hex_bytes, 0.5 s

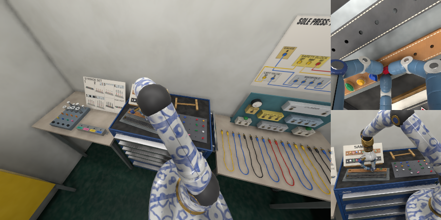R -132 621 501, 0 100 0, -16 0 99, 11, tips 0 -13 132, 11 6 131, -12 7 132. Base. Camera 1605, 0 74 67, 100 0 0

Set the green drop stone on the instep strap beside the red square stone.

7BF7D17338027FF772DB98007C27F98468228147C8815813800800800
